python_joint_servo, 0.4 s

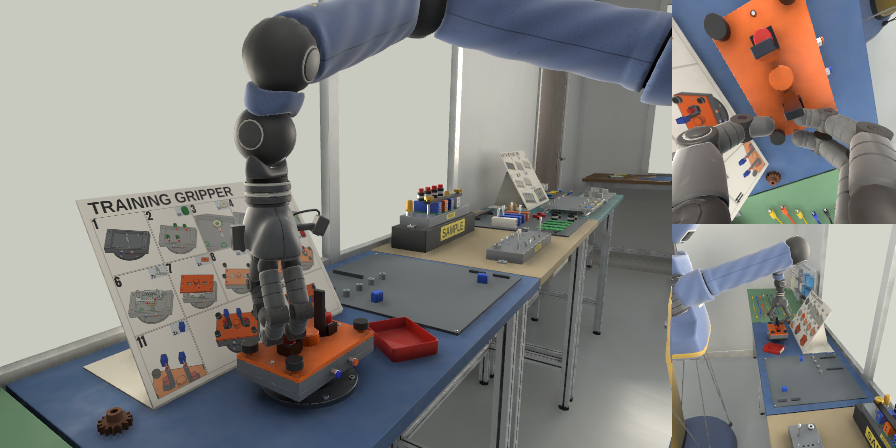R joints 110 -2 -108 103 -67 16 43, 601 231 82, -1 0 -100, -88 47 1, 20, tips 0 -22 158, 15 19 156, -15 21 160. Torso joints 664. Base. Camera 185 646 342, 59 -79 -19, -80 -60 -1
arm.servo_j([1.924, -0.042, -1.885, 1.792, -1.172, 0.280, 0.749])
arm.gripper.move(0.020)
arm.move_thumb(0.000, -0.022, 0.158)
arm.move_index(0.015, 0.019, 0.156)
arm.move_middle(-0.015, 0.021, 0.160)
torso.move(0.664)
base.move(0.000, 0.000, 0.000)

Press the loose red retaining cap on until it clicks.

arm.servo_j([1.925, -0.041, -1.886, 1.797, -1.172, 0.270, 0.752])
arm.gripper.move(0.022)
arm.move_thumb(0.000, -0.023, 0.158)
arm.move_index(0.015, 0.023, 0.164)
torso.move(0.663)
